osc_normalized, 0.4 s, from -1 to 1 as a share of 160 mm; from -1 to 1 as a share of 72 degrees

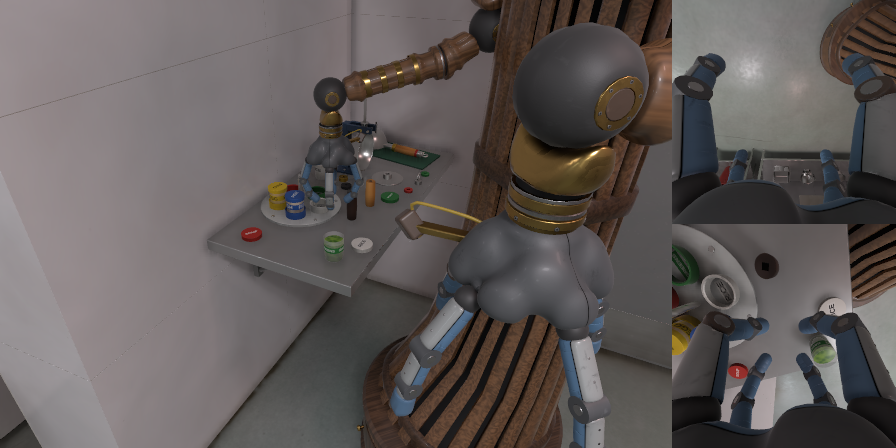R 305 -305 122, 0 -1 -100, 38 92 -1, 64, tips 0 -42 179, 42 0 178, 0 41 179, -42 0 179. L 397 517 361, 0 0 -100, 0 -100 0, 195, tips 0 110 179, 110 0 179, 0 -110 179, -110 0 179. Base. Camera 657 767 733, -27 -80 -53, -95 33 -1

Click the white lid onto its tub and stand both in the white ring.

[-0.278, 0.473, -0.173, -0.003, -0.004, -0.109, 0.34, 0.000, 0.000, 0.000, 0.000, 0.000, 0.000, 0.000, 0.000, 0.000, 0.000, 0.000, 0.000, 0.000, 0.000, 0.000, 0.000, 0.000, 0.000, -1.00, 0.000, 0.000, 0.000, 0.000, 0.000, 0.000, 0.000, 0.000, 0.000, 0.000, 0.000, 0.000, 0.000, 0.000, 0.000]
